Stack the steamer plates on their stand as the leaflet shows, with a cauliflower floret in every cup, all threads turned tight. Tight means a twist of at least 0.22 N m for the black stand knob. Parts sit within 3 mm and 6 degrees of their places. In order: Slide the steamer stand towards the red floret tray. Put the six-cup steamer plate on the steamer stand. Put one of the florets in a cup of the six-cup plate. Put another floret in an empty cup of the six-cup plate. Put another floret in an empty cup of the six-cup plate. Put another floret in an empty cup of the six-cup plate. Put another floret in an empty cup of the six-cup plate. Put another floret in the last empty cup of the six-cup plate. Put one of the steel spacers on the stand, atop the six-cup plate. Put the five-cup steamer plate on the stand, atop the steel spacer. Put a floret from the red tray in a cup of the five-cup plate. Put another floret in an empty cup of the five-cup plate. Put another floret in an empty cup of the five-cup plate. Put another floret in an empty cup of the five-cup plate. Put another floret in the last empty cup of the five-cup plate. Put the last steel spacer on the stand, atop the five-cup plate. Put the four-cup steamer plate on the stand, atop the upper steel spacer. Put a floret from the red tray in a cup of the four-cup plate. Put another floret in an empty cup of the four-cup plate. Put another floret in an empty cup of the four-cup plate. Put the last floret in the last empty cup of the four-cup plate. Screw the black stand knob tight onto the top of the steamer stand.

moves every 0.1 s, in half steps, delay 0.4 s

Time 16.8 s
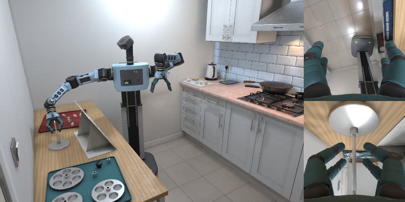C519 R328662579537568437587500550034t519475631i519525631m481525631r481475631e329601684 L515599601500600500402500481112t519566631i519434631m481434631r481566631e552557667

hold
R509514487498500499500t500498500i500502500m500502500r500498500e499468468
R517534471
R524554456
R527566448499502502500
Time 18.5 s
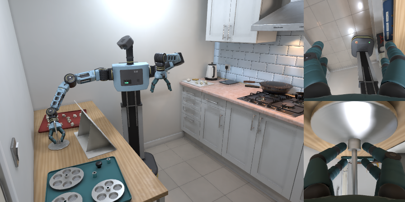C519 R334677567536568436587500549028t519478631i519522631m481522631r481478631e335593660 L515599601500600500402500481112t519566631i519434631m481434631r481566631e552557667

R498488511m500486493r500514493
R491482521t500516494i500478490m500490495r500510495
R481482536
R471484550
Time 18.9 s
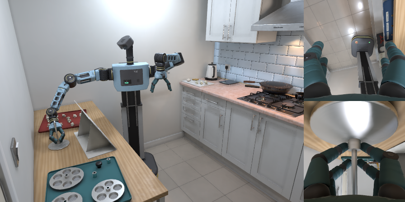C519 R334677567536568436587500549018t519483630i519517631m481509628r481491628e335593660 L515599601500600500402500481112t519566631i519434631m481434631r481566631e552557667

R467488560
R465488563
R463486567
R461488565
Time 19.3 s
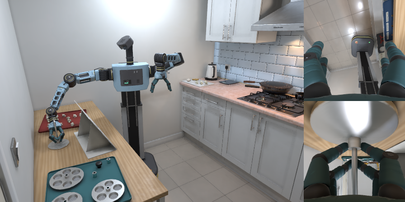C519 R332676570536568436587500549017t519484630i519517631m481506626r481494626e333592662 L515599600500600500402500481112t519566631i519434631m481434631r481566631e552557667

R463490567e489496541 Le495500497
R461492565e491492532
R465496563e494490527
R465500560e495496526
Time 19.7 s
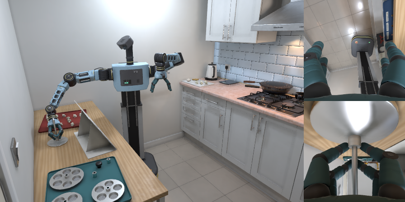C519 R326676579536567436587500549017t519484630i519517631m481506626r481494626e330593671 L515599601500600500402500481112t519566631i519434631m481434631r481566631e552557667

R473512544t500510496i500483492m500489495r500511495
R482522527i500483493m500490496r500510496
R491524513t500504498i500490496m500497499r500503499
Rt501493501i500504501m500510503r500490503
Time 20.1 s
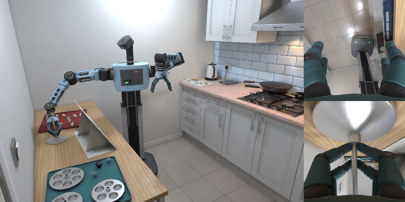C519 R321674588536567435587501549006t518489629i519511629m481506626r481494626e329592678 L516599601500600500402500481112t519566631i519434631m481434631r481566631e552556667

Rt501485502i500515502m500520504r500480504
Rt501484503i500518503m500520504r500480504
Rt501483503i500521504m500514502r500486502
Rt500493501i500511502
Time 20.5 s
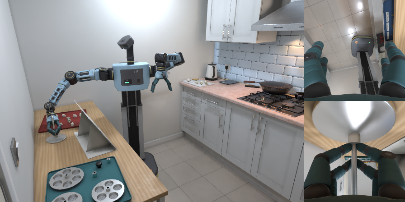C519 R319674591537566435587501549006t518488629i519511629m481506627r481494627e328592680 L516599601500600500402500481112t519566631i519434631m481434631r481566631e552556667

Rt500499500i500503500
R507490507t500502500i500498500
R499480516t500503500
R488466528
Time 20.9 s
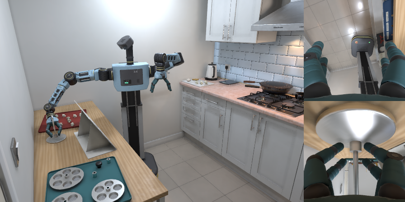C519 R317678592536567436587500549040t519471632i519528631m481525631r481475631e329592679 L514599600500600500402500481112t519566631i519434631m481434631r481566631e552557667

R475444545
R468426558
R470424559
R477436549
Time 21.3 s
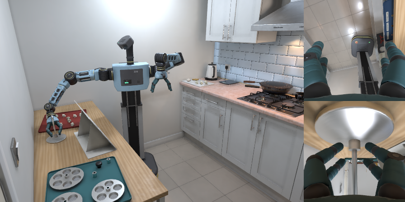C519 R318676593536568436587501549039t519472632i519528631m481527631r481473631e328592680 L516599601500600500402500481112t519566631i519434631m481434631r481566631e552556667

R486458532
hold
hold
R499496504
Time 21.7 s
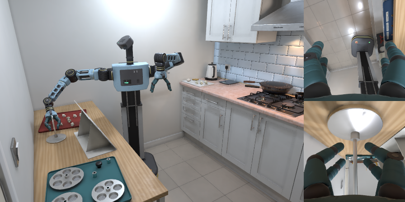C519 R313666601536568436587501549037t519473632i519527631m481527631r481473631e327589691 L515599601500600500402500481112t519566631i519434631m481434631r481566631e552556667

hold
hold
hold
hold
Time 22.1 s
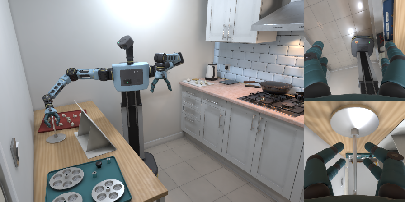C519 R312663603536568436587501549037t519473632i519527631m481527631r481473631e328587694 L515599601500600500402500481112t519566631i519434631m481434631r481566631e552556667

R505474496500498500500t500504499i500496499m500496499r500504499
R508446491500494500500t500507498i500491498m500491498r500509498
R514400483500490500500t500503499i500496499m500497499r500503499
R520362477500486500500t500498501i500501501m500501501r500499501
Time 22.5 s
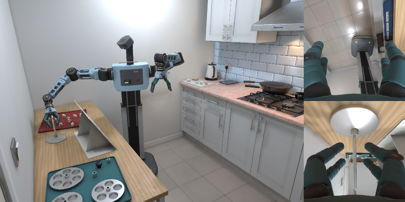C519 R311662604536568436587500549037t519473632i519527631m481527631r481473631e328587695 L515599601500600500402500481112t519566631i519434631m481434631r481566631e552556667

R523336472500484500500t500497501i500504501
R524330471500484500500
R519354474500486500500
R515386481
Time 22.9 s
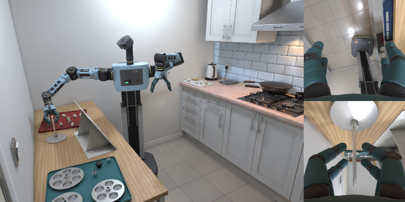C519 R312656602538568437586500551027t519478630i519521630m481521630r481479630e328585696 L515599601500600500402500481112t519566631i519434631m481434631r481566631e552556667

R509430489498494499500
hold
hold
hold
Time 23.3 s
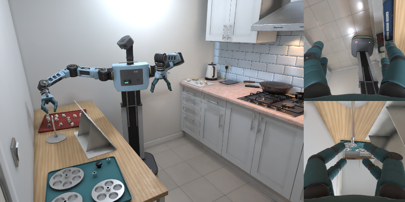C519 R316629597542568441581501559033t519475631i519525631m481525631r481475631e328579697 L515599601500600500402500481112t519566631i519434631m481434631r481566631e552556667

R503496502
hold
hold
B503501500
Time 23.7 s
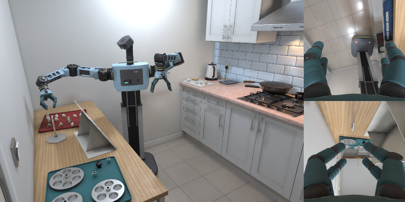C519 R316623596544568441580500560033t519475631i519525631m481525631r481475631e328578696 L515599601500600500402500481112t519566631i519434631m481434631r481566631e552556667

B509503500
B517505500
R505498496 B524507500
B530509500
B536511500
B542512500
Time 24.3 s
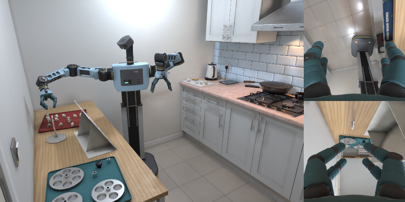C519 R317623595544567441580501560033t519475631i519525631m481525631r481475631e329578695 L516599600500600500402500481112t519566631i519434631m481434631r481566631e553556666

B547514500
B552515500
B556517500
B559518500
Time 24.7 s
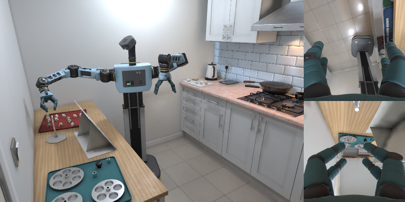C519 R324623582544568441580500560033t519475631i519525631m481525631r481475631e335578684 L523599587500600500402500481112t519566631i519434631m481434631r481566631e558557655

B561519499
B563518499
B564519500
B564519500
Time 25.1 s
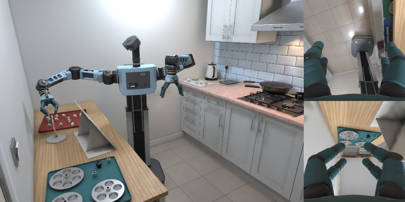C519 R334623562544568441580500560033t519475631i519525631m481525631r481475631e345578665 L533599567500600500402500481112t519566631i519434631m481434631r481566631e568556636

B563519500
B561518500
B559518500
B556517500
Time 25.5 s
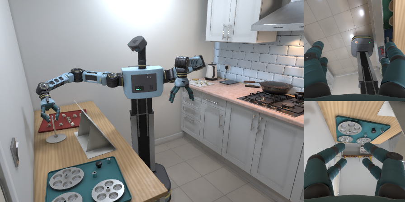C519 R347623539544568441580500560033t519475631i519525631m481525631r481475631e357578641 L545599543500600500402500481112t519566631i519434631m481434631r481566631e581556612

B552515500
B547514500
B542512499
B537511500
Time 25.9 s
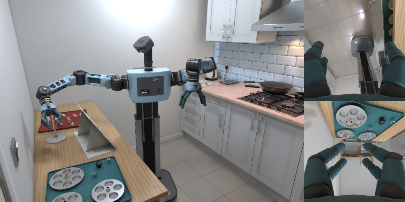C519 R359623516544568441580500560033t519475631i519525631m481525631r481475631e369578618 L558599520500600500402500481112t519566631i519434631m481434631r481566631e593556589

B531509500
B524508500
B517505500
B510503500
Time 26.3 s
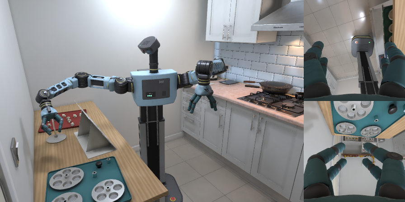C519 R368623498544568441580500560033t519475631i519525631m481525631r481475631e379578600 L566599502500600500402500481112t519566631i519434631m481434631r481566631e603556571

hold
hold
hold
hold
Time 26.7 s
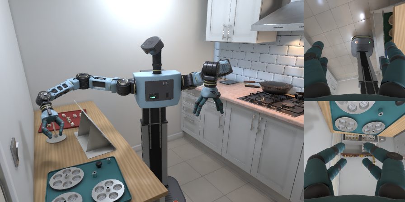C519 R373623490544568441580500560033t519475631i519525631m481525631r481475631e384578591 L571599494500600500402500481112t519566631i519434631m481434631r481566631e608556561

hold
hold
hold
hold
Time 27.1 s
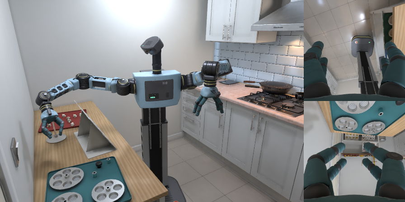C519 R372623490544568441580501560033t519475631i519525631m481525631r481475631e385578590 L571599494500600500402500481112t519566631i519434631m481434631r481566631e608556560

R504516501500498500500
R508538496500496500500
R512574486500492500500
R515604481500490500500
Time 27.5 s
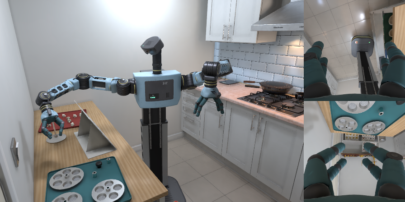C519 R372623490544568441580500560033t519475631i519525631m481525631r481475631e385578590 L571599494500600500402500481112t519566631i519434631m481434631r481566631e608556560

R518630476500488500500
R521644476499486502500
R521646476499486502500
R520638477501488503500
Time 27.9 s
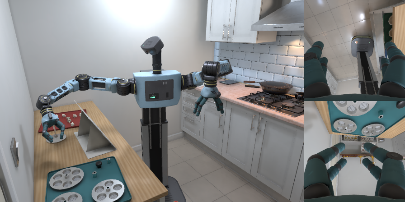C519 R373630488546568442578500562033t519475631i519525631m481525631r481475631e384579588 L571599494500600500402500481112t519566631i519434631m481434631r481566631e608556560

R517614482501490503500
R513584487501492503500
R509550494
hold
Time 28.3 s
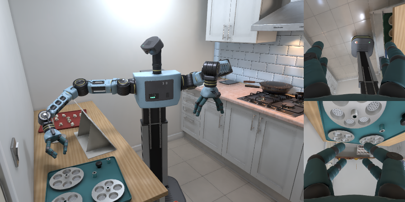C519 R376652484550567445573500568034t519475631i519525631m481525631r481475631e384585578 L571599494500600500402500481112t519566631i519434631m481434631r481566631e608556560

hold
R501500503
hold
hold
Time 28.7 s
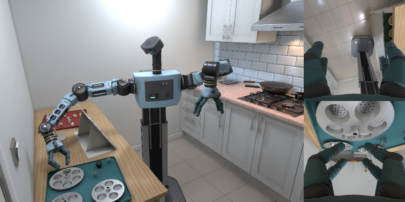C519 R378665482552567448570500571034t519475631i519525631m481525631r481475631e385591568 L571599494500600500402500481112t519566631i519434631m481434631r481566631e608556560

R509512497
R516526491500502500500
R524540485
R528548480
R529546478
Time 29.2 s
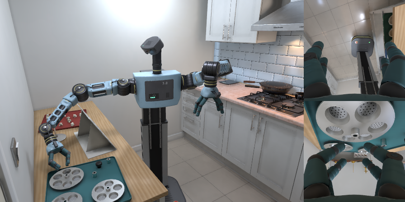C519 R378666482552568448570501571034t519475631i519525631m481525631r481475631e386591567 L571599494500600500402500481112t519566631i519434631m481434631r481566631e608556560

R523542479t500506500i500494500m500493500r500507500
R519526486t500505500i500495500m500496500r500504500
Rt500505499i500493498m500492498r500508498
Rt500504500i500496500m500495500r500505500
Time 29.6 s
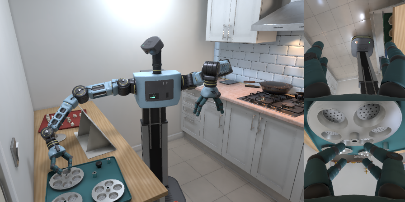C519 R381672479552568448571500571034t519475631i519525631m481525631r481475631e387593564 L571599494500600500402500481112t519566631i519434631m481434631r481566631e608556560

Rt500505500i500496500m500495500r500505500
Ri500497501m500496501r500504501
Rt500502500i500496500m500496500r500504500
Ri500498499m500498499r500502499
